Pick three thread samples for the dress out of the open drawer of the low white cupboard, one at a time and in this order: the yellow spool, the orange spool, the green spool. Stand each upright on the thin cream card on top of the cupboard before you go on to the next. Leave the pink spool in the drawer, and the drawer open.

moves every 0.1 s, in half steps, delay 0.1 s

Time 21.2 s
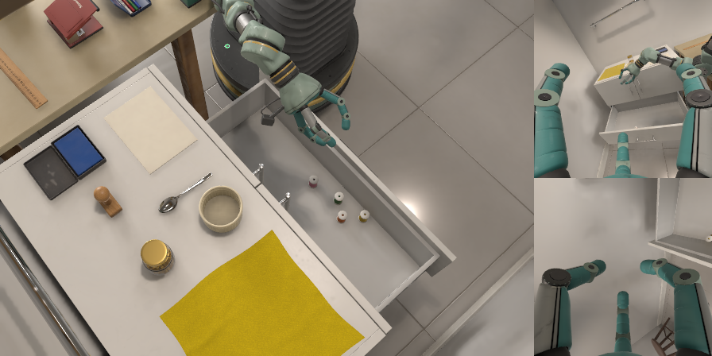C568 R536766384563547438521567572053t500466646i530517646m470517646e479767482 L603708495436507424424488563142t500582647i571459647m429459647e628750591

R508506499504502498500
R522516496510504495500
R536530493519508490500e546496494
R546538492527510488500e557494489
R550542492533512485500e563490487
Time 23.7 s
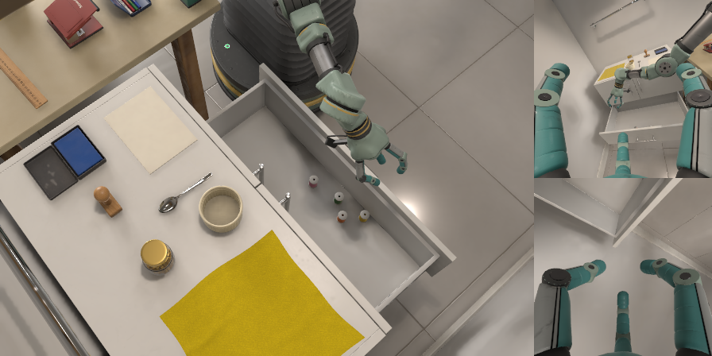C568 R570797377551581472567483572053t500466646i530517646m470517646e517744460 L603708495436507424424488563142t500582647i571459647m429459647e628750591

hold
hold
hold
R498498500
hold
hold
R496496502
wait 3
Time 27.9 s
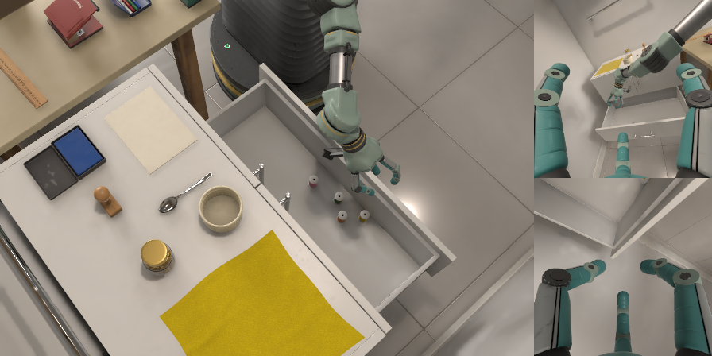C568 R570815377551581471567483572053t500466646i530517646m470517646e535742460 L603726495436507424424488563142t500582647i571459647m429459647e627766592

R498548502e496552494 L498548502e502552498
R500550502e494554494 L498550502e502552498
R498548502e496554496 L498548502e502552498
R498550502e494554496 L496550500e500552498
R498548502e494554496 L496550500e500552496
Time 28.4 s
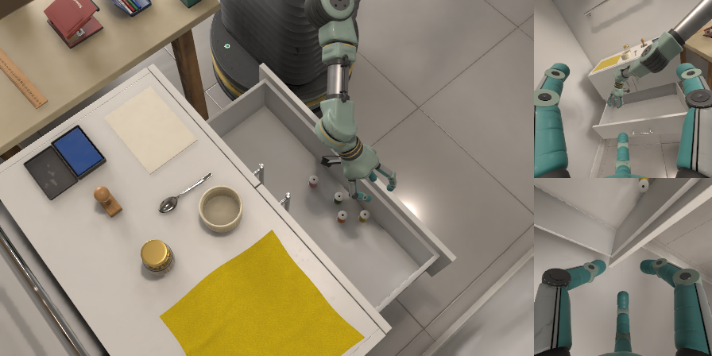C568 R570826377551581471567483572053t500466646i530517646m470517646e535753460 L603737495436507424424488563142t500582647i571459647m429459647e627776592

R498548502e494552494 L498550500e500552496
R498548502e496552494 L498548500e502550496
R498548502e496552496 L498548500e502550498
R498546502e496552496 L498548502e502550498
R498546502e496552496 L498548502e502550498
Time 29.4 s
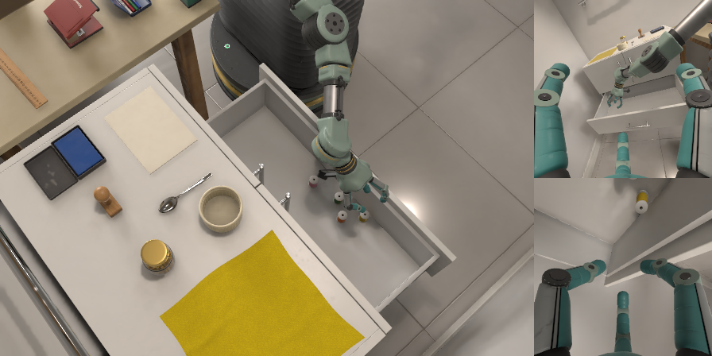C568 R570846377552581471567483572053t500466646i530517646m470517646e535774460 L603757495436507424424488563142t500582647i571459647m429459647e627798592

R498546502e496550496 L498548502e502550498
R498548502e496552496 L498548502e502550498
R498546502e496552496 L498546500e504550496
R498548502e496552496 L498548500e502552496
R498546500e496552496 L498548500e502552496
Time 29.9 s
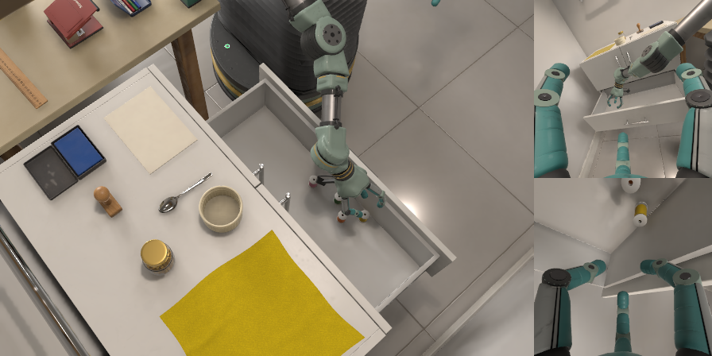C568 R570857377552581472567483572053t500466646i530517646m470517646e535785460 L603768495436507424424488563142t500582647i571459647m429459647e627809592

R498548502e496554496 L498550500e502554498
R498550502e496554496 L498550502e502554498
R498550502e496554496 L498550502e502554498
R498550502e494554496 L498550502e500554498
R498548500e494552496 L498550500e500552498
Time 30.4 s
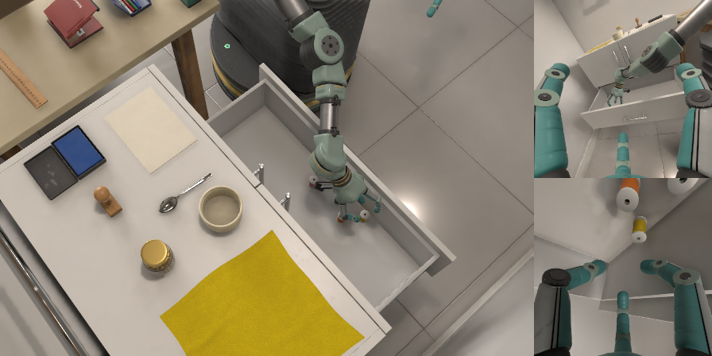C568 R570869377552581472567483572053t500466646i530517646m470517646e535796460 L603780495436507424424488563142t500582647i571459647m429459647e627820592

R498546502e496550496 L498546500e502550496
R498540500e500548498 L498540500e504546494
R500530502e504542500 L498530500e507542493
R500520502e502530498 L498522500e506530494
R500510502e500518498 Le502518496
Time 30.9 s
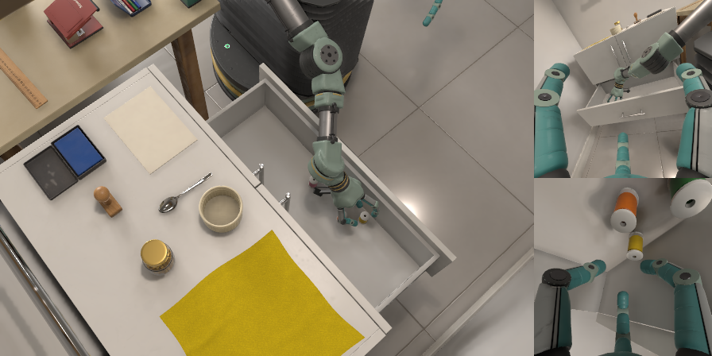C568 R570878377552581472567483572053t500466646i530517646m470517646e536806460 L603789495436507424424488563142t500582647i571459647m429459647e627830591

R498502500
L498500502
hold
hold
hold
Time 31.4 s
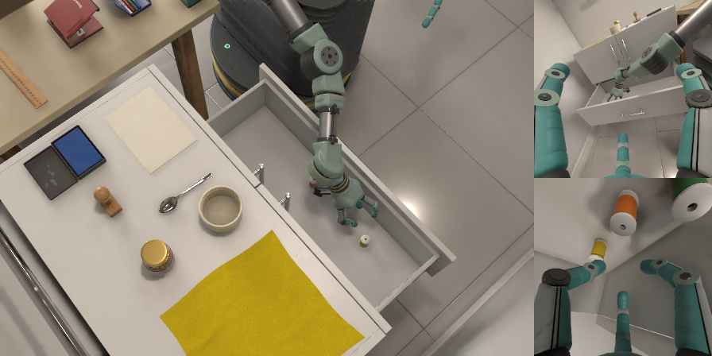C568 R570879377552581471567483572053t500466646i530517646m470517646e537808460 L603790495436507424424488563142t500582647i571459647m429459647e628832591

R494490496500506496500
R487480493500512494500
R479474484497522488500
R472474478495530484500
R468480470494536480500
R465482467492538481500
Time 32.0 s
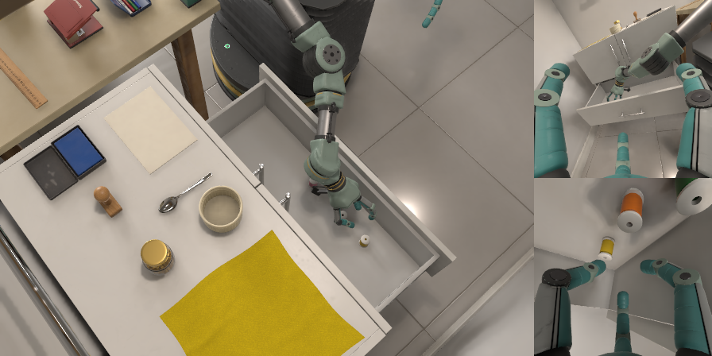C568 R567876374552578465573480565053t500466646i530517646m470517646e538808462 L603790495436507424424488563142t500582647i571459647m429459647e628832591

R463484463492536481500
R465486465495534482500
R474490474508538477500
R485494487524546470500e501482488
R494496494541562455500e507468483
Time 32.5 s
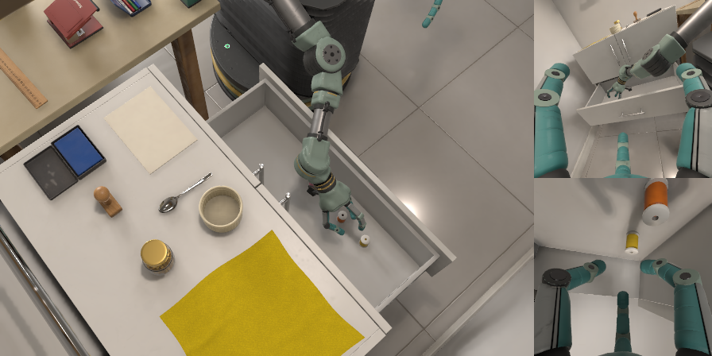C568 R561873367551569449584470545053t500466646i530517646m470517646e539809463 L603790495436507424424488563142t500582647i571459647m429459647e628832591

R498496500554576444500
R500498502563584435500
R500498502567588432500
R500498502569590430500
R500496500569590430500e494452470
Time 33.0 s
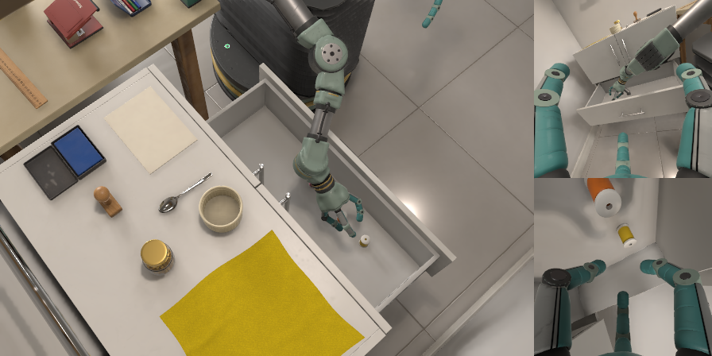C568 R560873366551568447572433483053t500466646i530517646m470517646e540801459 L603790495436507424424488563142t500582647i571459647m429459647e628832591

R500496502569590430500
R500496500569590430500
R500498502569590432500e490468479
R500498502569590432500e491480483
R498496502569590430500e496494494
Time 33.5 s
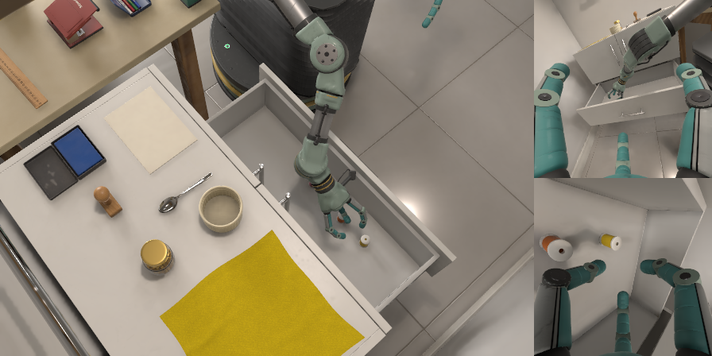C568 R560873366551568447503438422053t500466646i530517646m470517646e539792454 L603790495436507424424488563142t500582647i571459647m429459647e628832591

R498496502569590430500e496502496
R498496502569590430500e496504496
R500498502569590430500e496506498
R498498500569592430500e496506498
R498498500569592430500e496506498
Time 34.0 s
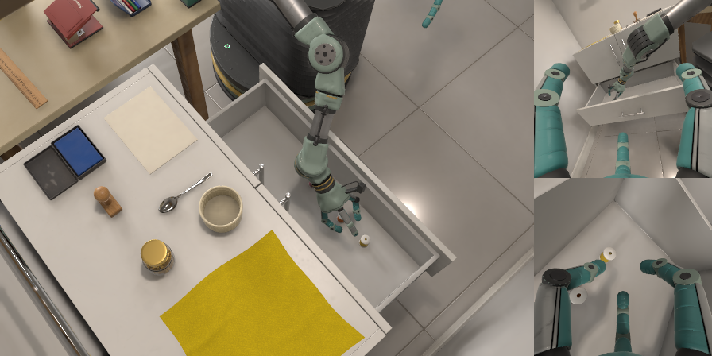C568 R560873366551568448432495427053t500466646i530517646m470517646e539790453 L603790495436507424424488563142t500582647i571459647m429459647e628832591

R498498502569592430500e498504500
R500496502567590432500e500504502
R500496502557578441500
R502498502546564450500e498506500
R508504503531548463500t500504499i495497499m505497499
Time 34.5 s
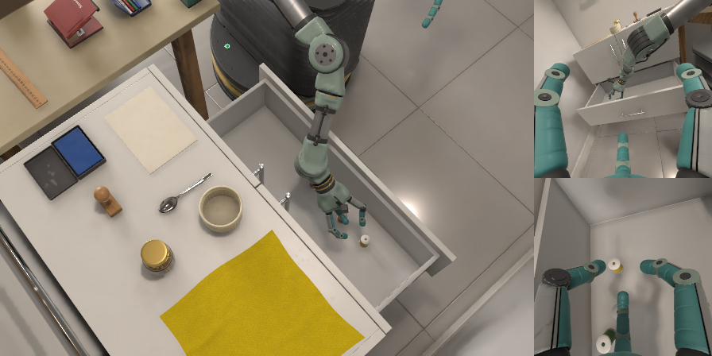C568 R560873366551569448416552486053t500466646i530517646m470517646e539790453 L603790495436507424424488563142t500582647i571459647m429459647e628832591

R519510507520538470500t500501500i499499500m501499500
R527512510512534475500t500505499i494496499m506496499e514522521
R529514510508536473500t500499501i501501501m499501501e518530529
R529514510506538473500e518532529
R527518508506540471500e512530525
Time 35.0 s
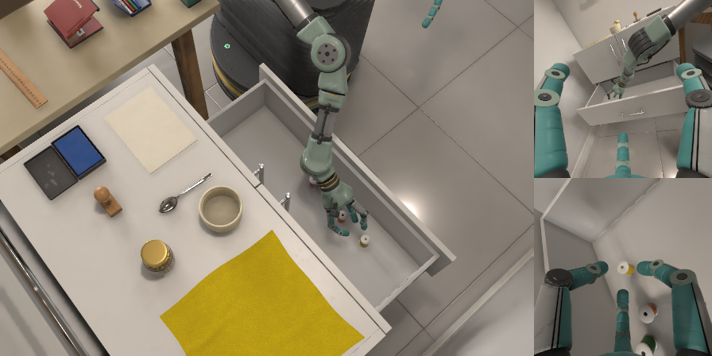C568 R564875367550565443436572526045t500469646i526515646m474515646e541793456 L603790495436507424424488563142t500582647i571459647m429459647e628832591

R524518504506538469500e503530518
R522524502506538469500
R520526496506534473500
R517528491504530476500
R513534485
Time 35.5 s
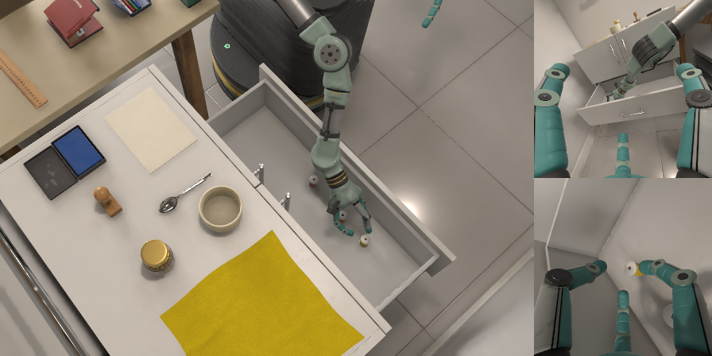C568 R569879367546558432461581543050t500467647i528517647m472517647e542799460 L603790495436507424424488563142t500582647i571459647m429459647e628832591

R513538481
R512534479
R509526481
R507516485
R503510492
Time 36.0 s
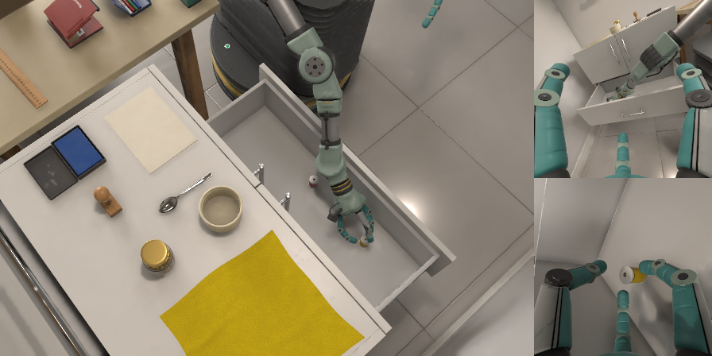C568 R572886363544556429471583547050t500467647i528517647m472517647e532809458 L603790495436507424424488563142t500582647i571459647m429459647e628832591

R502502496
hold
hold
hold
hold
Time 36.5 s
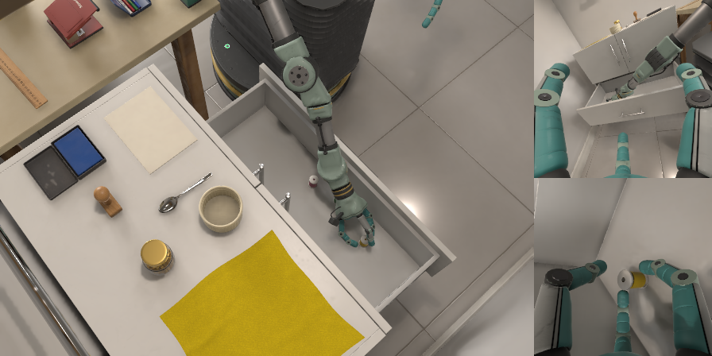C568 R573889361544556429471583547050t500467647i528517647m472517647e523815455 L603790495436507424424488563142t500582647i571459647m429459647e628832591

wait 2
R500496504t500506500i496497500m504497500
Re494506498
R500496504t500506500i496497500m505497500
Rt500506500i495497500m505497500
Rt500506500i495498500m505498500
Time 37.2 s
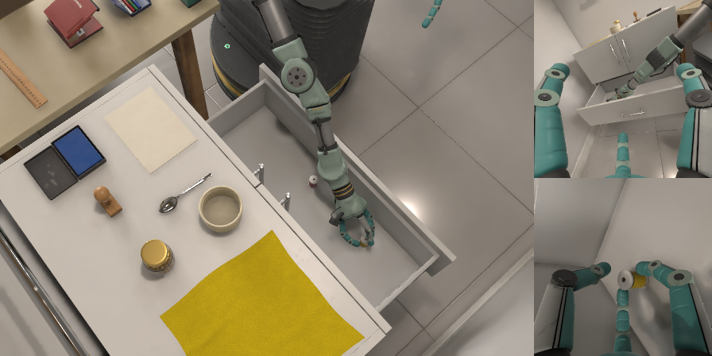C568 R574889361544555429471583547040t500473647i525514647m475514647e522815455 L603790495436507424424488563142t500582647i571459647m429459647e628832591

Rt500506500i495498500m505497500
Rt500506500i495497500m505497500
Rt500506500i496497500m505497500
Rt500506500i495497500m505497500
Rt500506500i495497500m505497500
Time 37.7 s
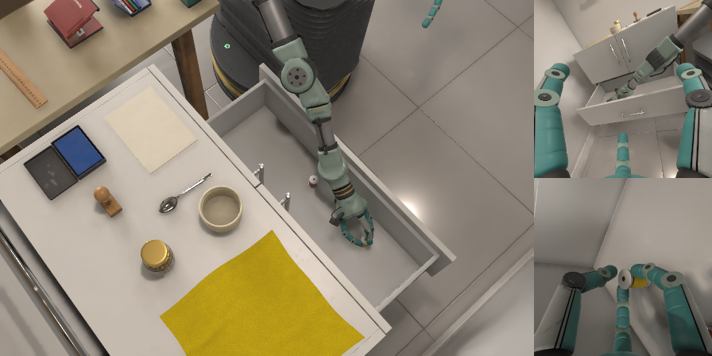C568 R574889361544555429471583547022t500483647i517510647m483510647e522815455 L603790495436507424424488563142t500582647i571459647m429459647e628832591

Rt500506500i495497500m505497500
Rt500506499i499500499m501500499
Rt500502499i497499498m503499498
Rt500504497i491495495m509495495
Rt500508496i486492493m514492493
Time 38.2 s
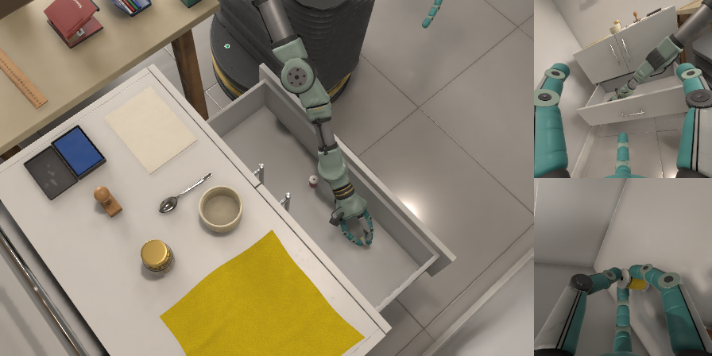C568 R574889361544555429471583547015t500489647i515509647m485509647e522815455 L603790495436507424424488563142t500582647i571459647m429459647e628832591

Rt500510495i484491492m516491492
Rt500510495
hold
R498488504
R498478504
R498464504i485493492m516493492
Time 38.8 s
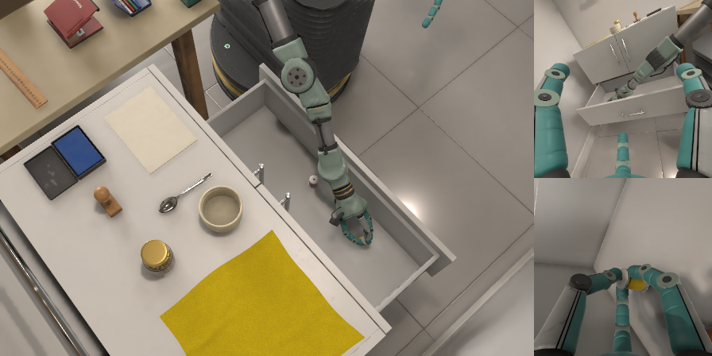C568 R574889361544555429470583547012t500490646i514507647m486507647e523815455 L603790495436507424424488563142t500582647i571459647m429459647e628832591

R498454504e566454517
R496444504
R496434502500502500500
R496418498
R494402496
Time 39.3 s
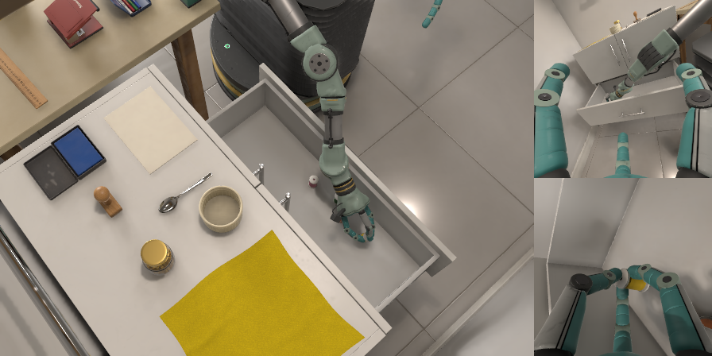C568 R574880361544555429471583547012t500490646i514507647m486507647e537804458 L603790495436507424424488563142t500582647i571459647m429459647e628832591

R491384493
R489368489
R487358485
R487354485
R483354483
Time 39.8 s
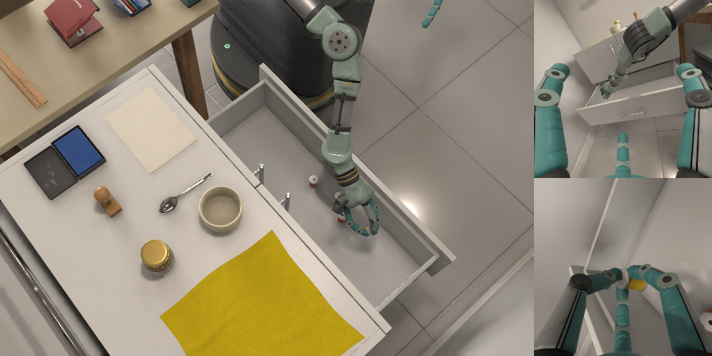C568 R572856359544555429471583547012t500490646i514507647m486507647e548783459 L603790495436507424424488563142t500582647i571459647m429459647e628832591

R481356485
R473356488
R461358495
R448362502
R435368511
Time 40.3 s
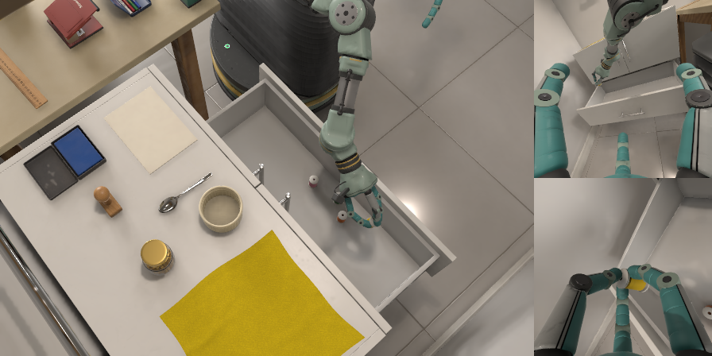C568 R569829356544555429471583547012t500490646i514507647m486507647e549758459 L603790495436507424424488563142t500582647i571459647m429459647e628832591

R423376520
R416382527i484494493m516494492
R408390531
R403396536
R395402541
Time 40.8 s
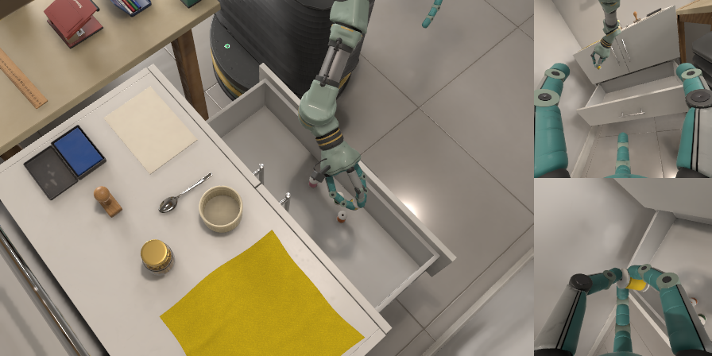C568 R554803360543555429471583547012t500490646i514507647m487507647e545735462 L603790495436507424424488563142t500582647i571459647m429459647e628832591

R393406545
R391412547500504498500
R390418549498510498500
R388422551496518496500
R388426555494526496500
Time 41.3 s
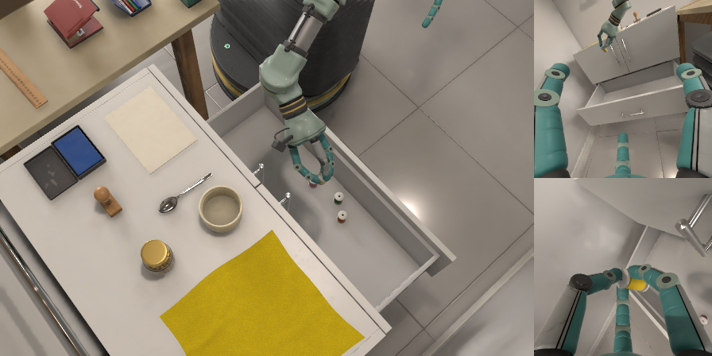C568 R530782369542555428472584547011t500490646i514508647m487507647e536716466 L603790495436507424424488563142t500582647i571459647m429459647e628832591

R386428555492532497500
R386430555492534497500i483494491e478442546
R384432553492536497500e473444544
R382436554492536497500e473450542
R380440552494536498500e479460538
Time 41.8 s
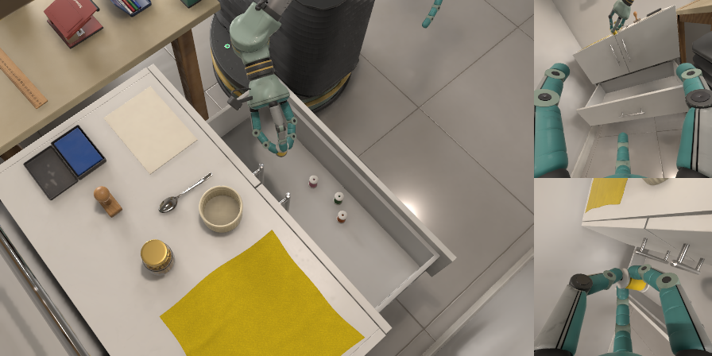C568 R509769379529550418483587547011t500490646i514508647m486507647e530703475 L603790495436507424424488563142t500582647i571459647m429459647e628832591

R380444552494536498500e480468532
R378446550494536500500e480472526
R373450548494536500500e478474520
R371458546496536500500e473478510
R367466543496536500500e475490494
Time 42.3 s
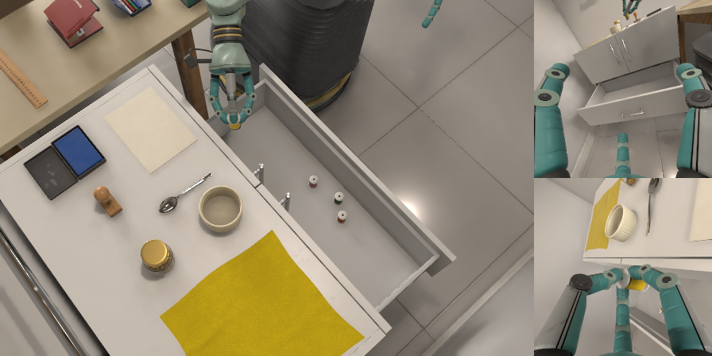C568 R483757390507545411496589545011t500490646i514508647m486507647e525695482 L603790495436507424424488563142t500582647i571459647m429459647e628832591

R367478539496536500500e474498480
R362488535498536500500e467502467
R362502529498536500500
R362512525498534500500
R365522523498528500500m517495491
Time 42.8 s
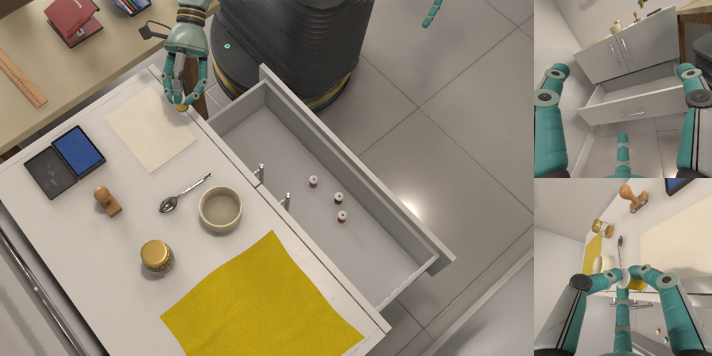C568 R455751398485543411508590543011t500490646i514508647m486507647e518693478 L603790495436507424424488563142t500582647i571459647m429459647e628832591

R371528520500522500500
R391532519
R417534515
R451536510
R476536506
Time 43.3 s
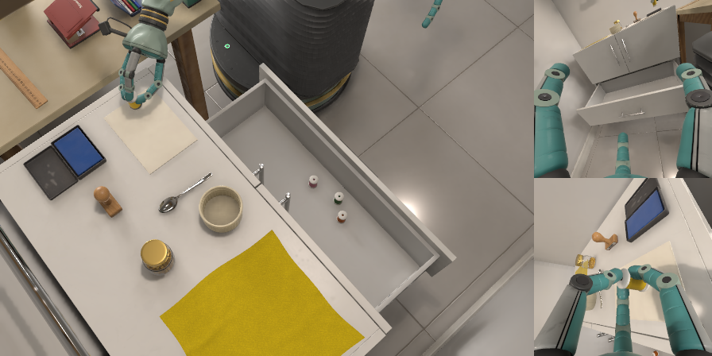C568 R427757403470543415515590540011t500491646i514508647m487508647e501694468 L603790495436507424424488563142t500582647i571459647m429459647e628832591

R492526503
hold
hold
hold
R500498502
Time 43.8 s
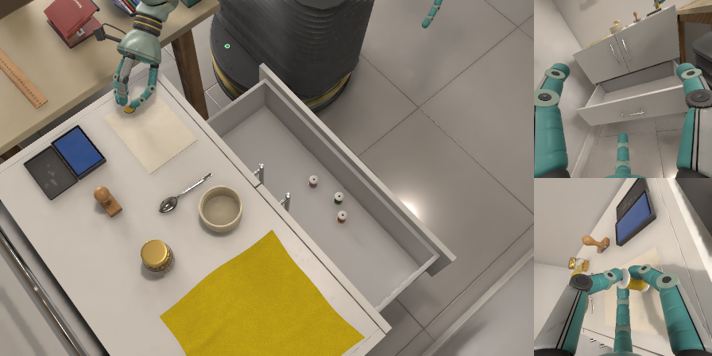C568 R424763403470543415515590540011t500491646i514508647m487508647e497695464 L603790495436507424424488563142t500582647i571459647m429459647e628832591

R500502502
R500506502
R500510502
R498512502
R498512502t500508496i483494491
R498510502
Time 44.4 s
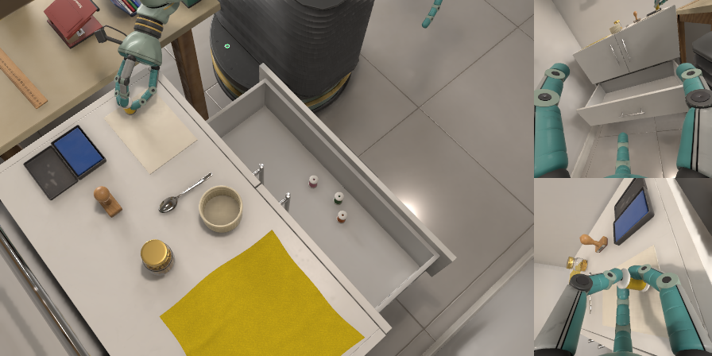C568 R424765403470543415515590540011t500491646i514508647m487508647e497696463 L603790495436507424424488563142t500582647i571459647m429459647e628832591

R500508502
R500506502
R500498502
hold
hold
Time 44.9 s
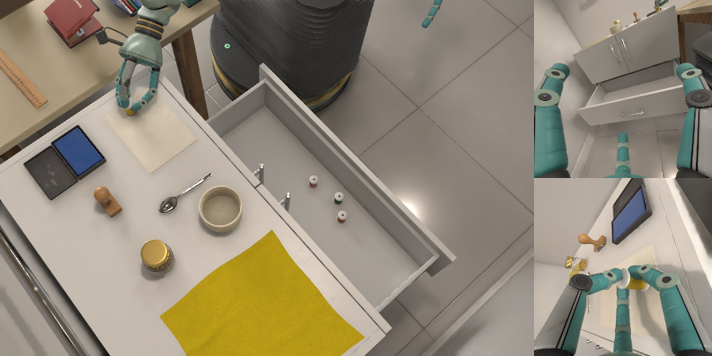C568 R424766403470543415514590540011t500491646i514508647m487508647e496697462 L603790495436507424424488563142t500582647i571459647m429459647e628832591

hold
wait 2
Rt500507497m516494492
Rt500503498i492498496m508497496
Rt500500499i500500501m500501500
Rt500499500i501501500m499501500
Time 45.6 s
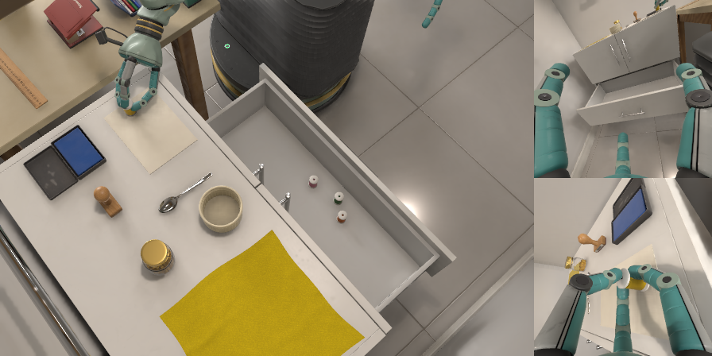C568 R424766403470543415515590540012t500490646i514508647m486508647e496697462 L603790495436507424424488563142t500582647i571459647m429459647e628832591

Rt500497500i502501500m498501500
Rt500496500i503502499m497502500
Rt500489500i507505499m493504499
Rt500482500i513508499m487508499
Rt500483501m488507500
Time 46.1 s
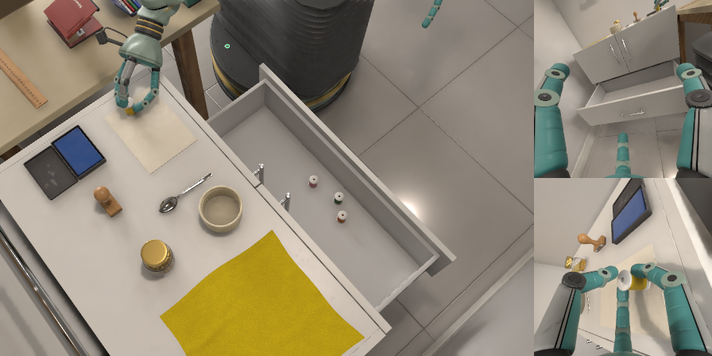C568 R424766403470543415515590540023t500484646i518510647m482510647e496697462 L603790495436507424424488563142t500582647i571459647m429459647e628832591

Rt500489500
Rt500495500
Rm499501500
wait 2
R498476502
R498454502
